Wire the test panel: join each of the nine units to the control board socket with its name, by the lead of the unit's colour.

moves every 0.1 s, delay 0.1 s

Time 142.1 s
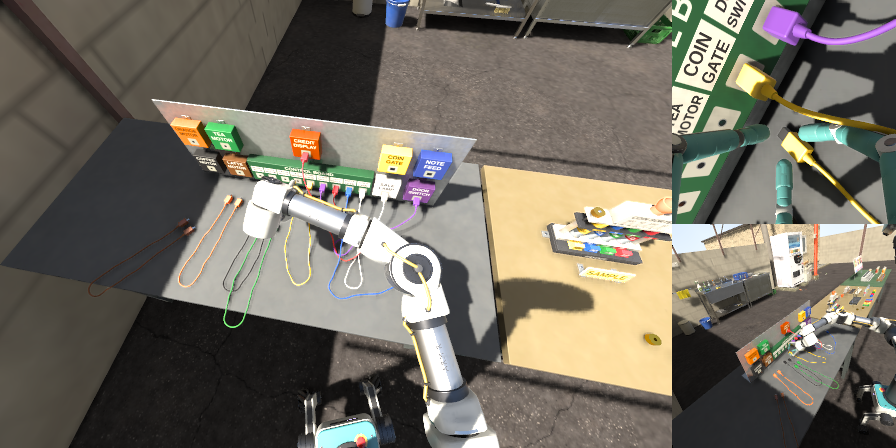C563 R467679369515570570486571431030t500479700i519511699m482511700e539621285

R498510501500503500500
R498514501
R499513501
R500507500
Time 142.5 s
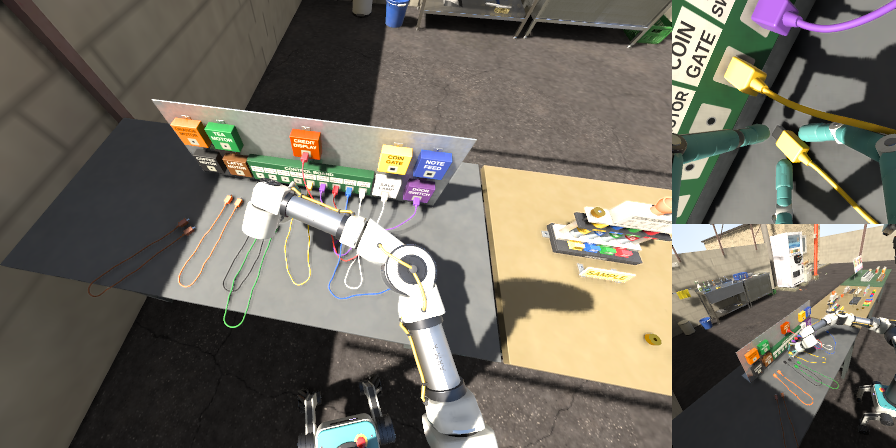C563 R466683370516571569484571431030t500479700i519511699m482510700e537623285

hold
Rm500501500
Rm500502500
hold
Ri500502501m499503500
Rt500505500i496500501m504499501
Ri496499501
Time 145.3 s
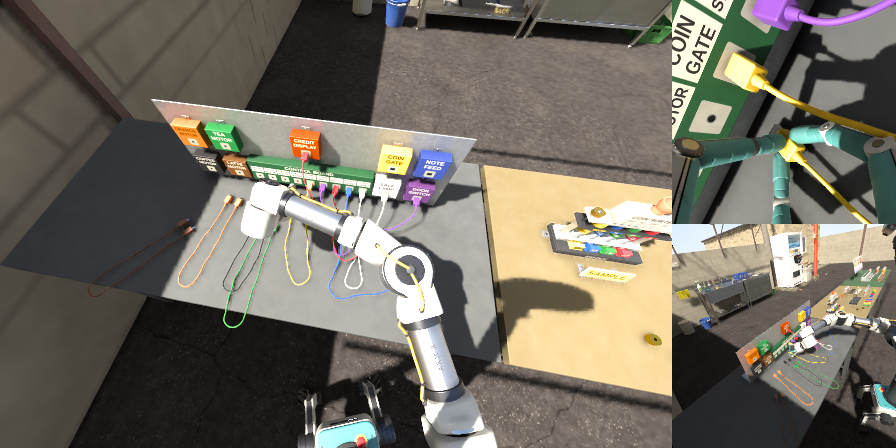C563 R464679369516571569484571431008t500495697i513505699m488505700e535621284

R488446473501499500500
R496440474502499500500
R504435480502499500500e506465489
R511433488502499499500e508467489
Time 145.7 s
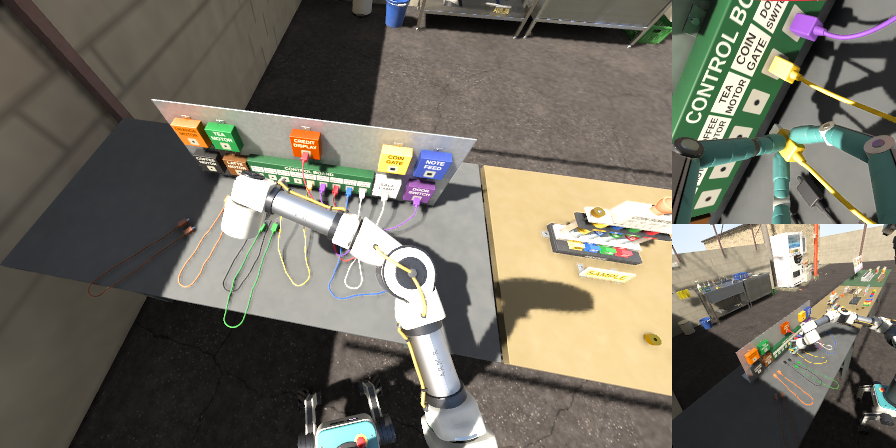C563 R461664363516570570485572432008t500495697i513505699m488505700e534614282

R514431493502499499500
R517432495502499499500
R520432495
R530444493502499500500
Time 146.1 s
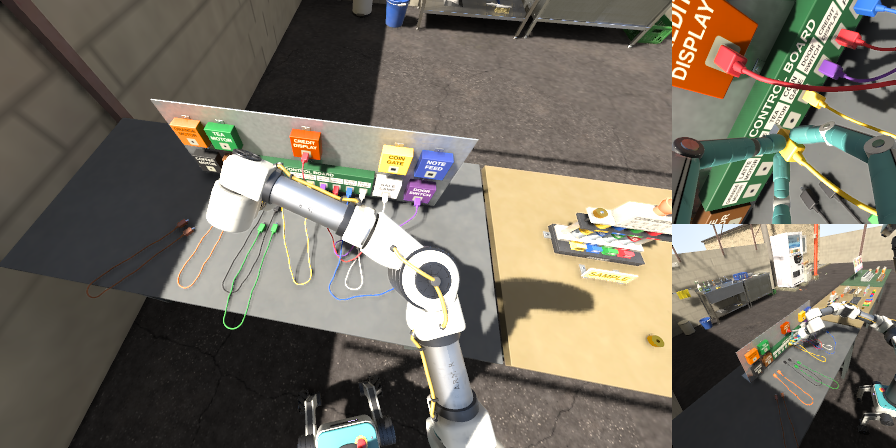C563 R466638359515568572486573434008t500495697i513505699m488505700e539599276

R544462491502499500500
R558482489502499499500
R565496488502500499500
R567504487502500499500
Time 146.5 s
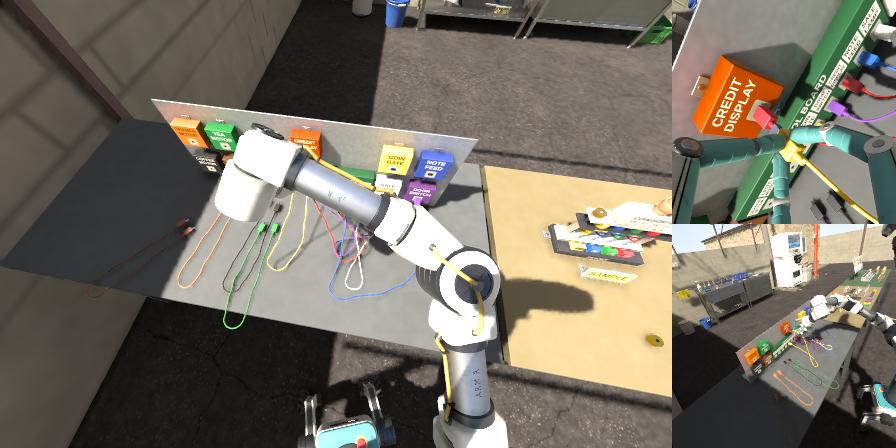C562 R481626357514566574487575435008t500495697i513505699m488505700e557594275

R567508486502500499500
R567509486502499499500
R567509486
R566508486501499500500e568513486
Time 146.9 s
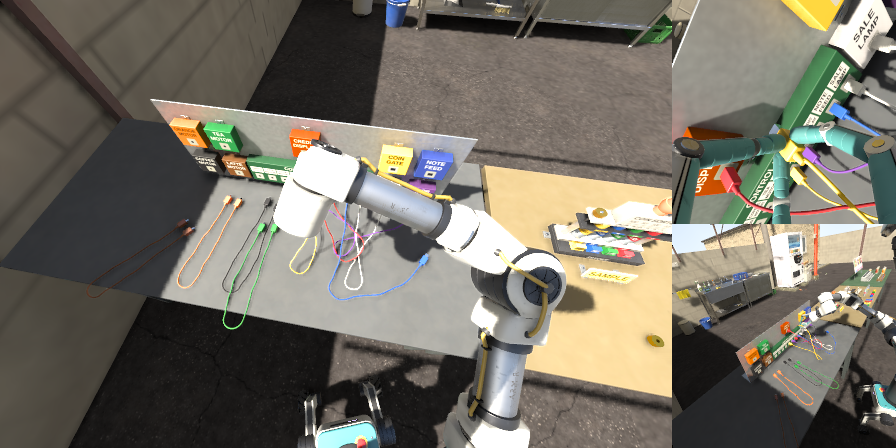C562 R503629353514564576488577437008t500495697i513505699m488505700e581597274

R566508486501499500500e565515483
R563507487e561514479
R558508489501500499500
R548507498501500499500
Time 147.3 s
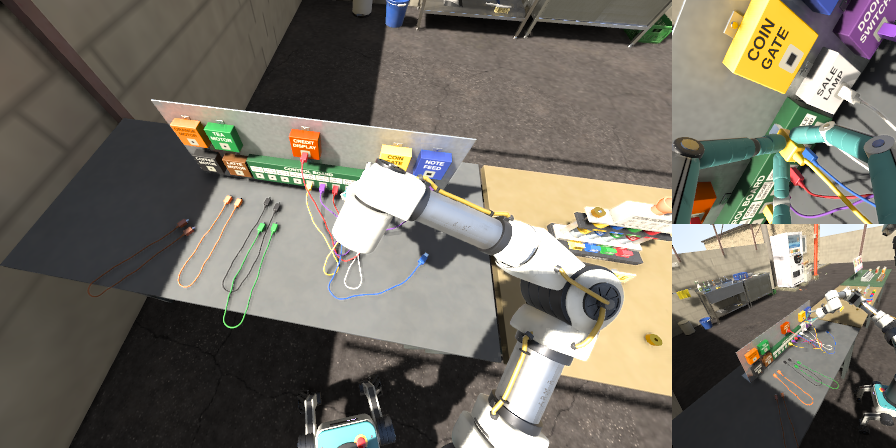C562 R525632349513562577489578439008t500495697i513505699m488505700e602601268

R536504509
R523500517
R513500520
R506499516
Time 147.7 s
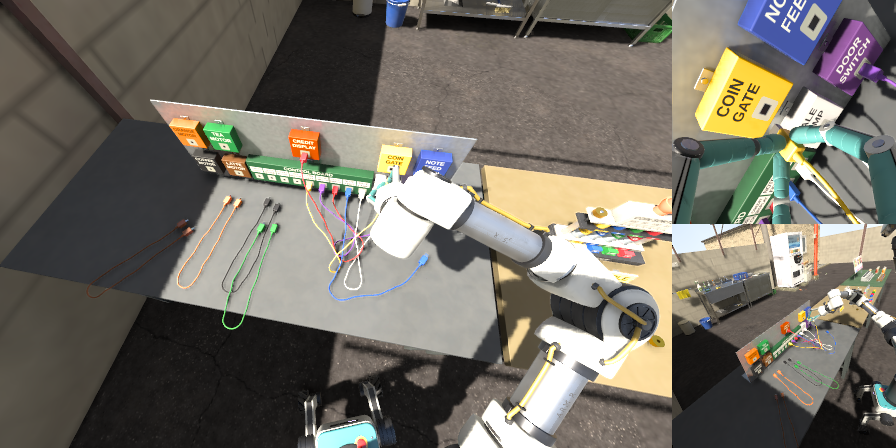C562 R537633352513562578489579439008t500495697i513505699m488505700e609605264

hold
hold
hold
R499499499
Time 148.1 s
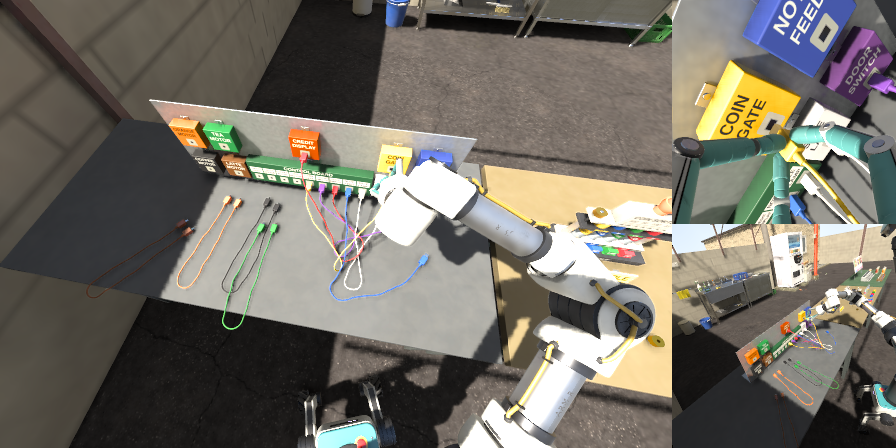C562 R538633355514562578489579439008t500495697i513505699m488505700e609605265

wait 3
R499500501499498500500
R500501503499496500500
R501501505
R501500505
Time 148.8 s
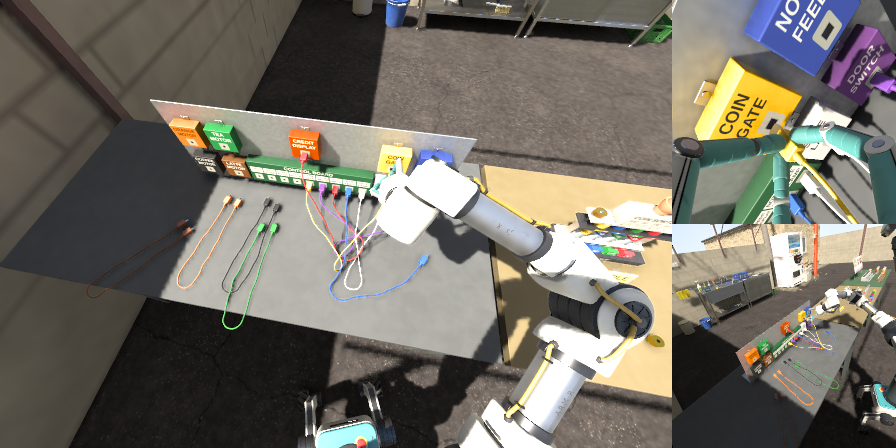C562 R538634356511563577491578438008t500495697i513505699m488505700e610606265

R500498504
R500498504
R500498505
R501499505
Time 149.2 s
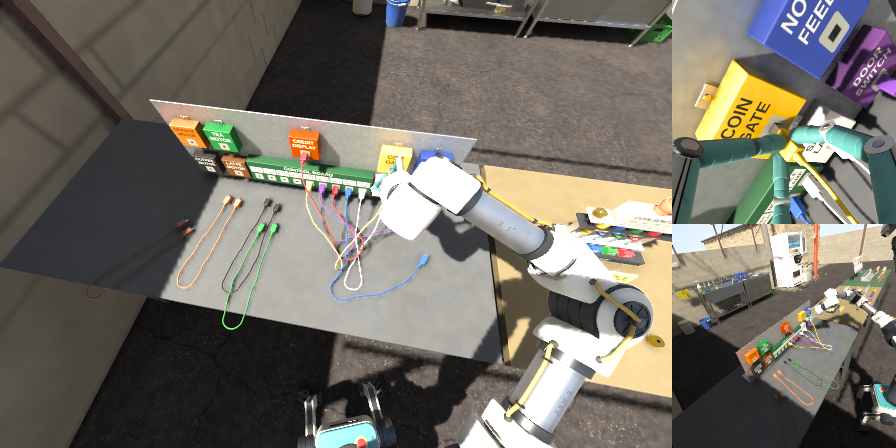C562 R539634358511563577491578438007t500497697i513505699m487504700e610607265

R501499506t500511496i475488489m526488489
R501500506
R502500508
R502500508
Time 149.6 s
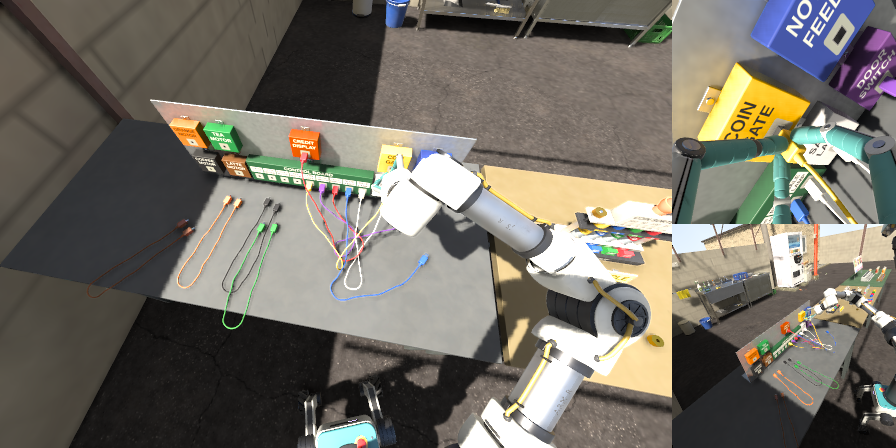C562 R539634360511563577491578438007t500498696i512506699m487505700e609607266

R502500508
R502501509t500509497i476486489
hold
R502502507
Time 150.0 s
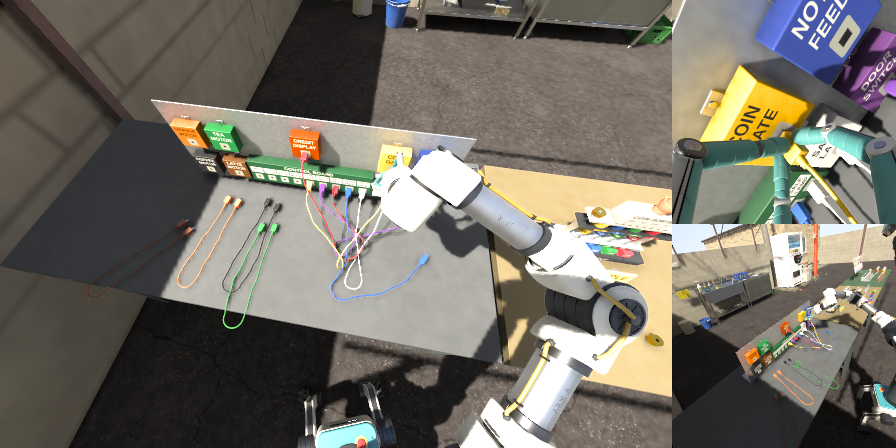C562 R539634362511563577492578438006t500500695i513507699m488505700e609608267

Rt500505498m526488488
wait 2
R501501503t500503499i487493495m514494495
R500499501t500500501i500501500m500500501
R499499500t500499500i501501500m499500500
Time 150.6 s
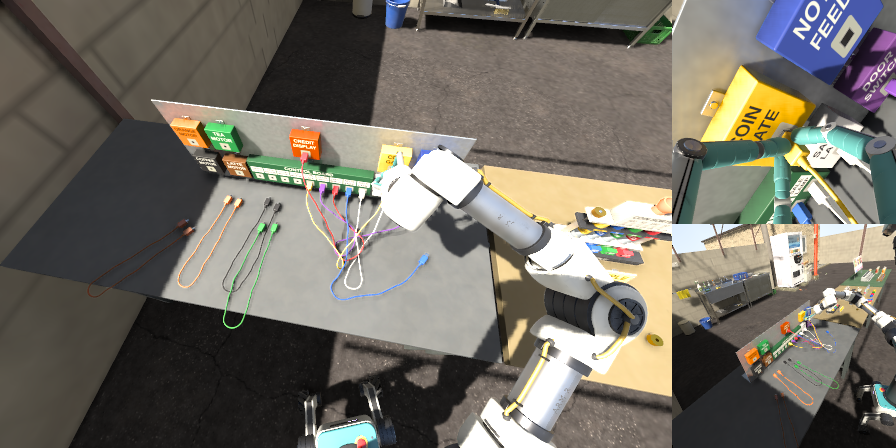C562 R539634362510563577492578438006t500500695i513507699m488506700e609608267

R499498498t500498500i501501500m499501500
Rt500497500i501501500m499501499
R498498496t500496501i502501500m498501500
R497501492505500499500t500486503i506504500m494505500
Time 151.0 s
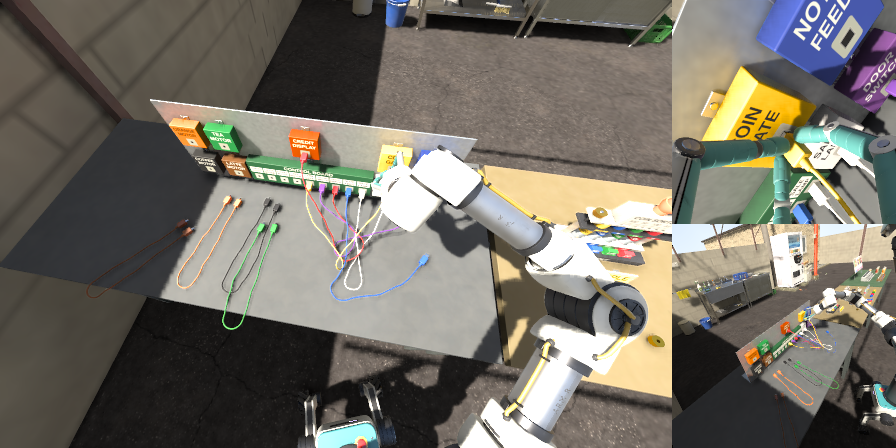C562 R539633361511563577491578438011t500498695i515509700m485507700e609607266

R496504487511501498500t500484503i505503500e507500495
R495508483516502497500t500487503i502501500m498503500e509503495
R495508481518502497500t500493502e508502495
R495509482517502497500e507506498
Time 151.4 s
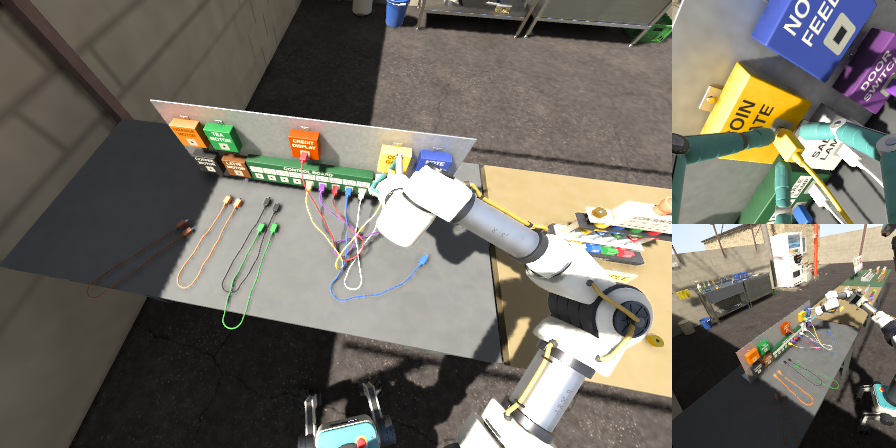C562 R538635359513552584492585448030t500481699i520511700m480511700e611608265

R496508485515502498500
R496504489510501499500t500499500
hold
R498500498t500499500
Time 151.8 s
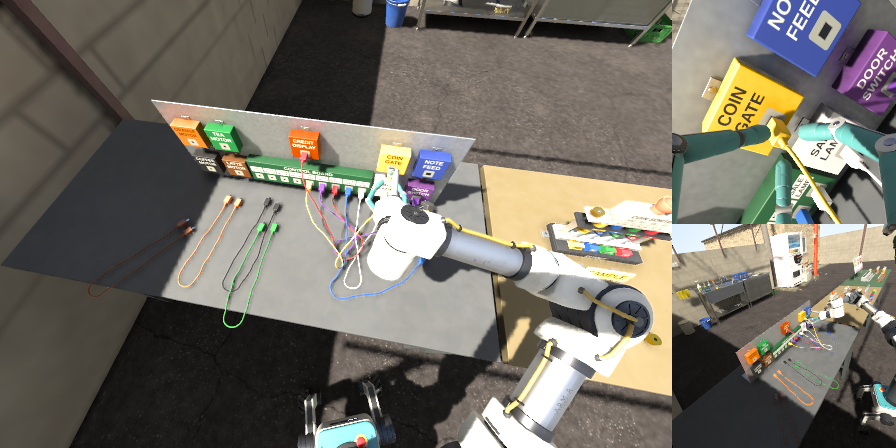C562 R537637355515538591493593463030t500479700i519511700m481511700e612609265

hold
hold
R500501498506500498500t500505500i495497500m506497500
R500503498512501497500
R500505497516501496500t500505500i495497500
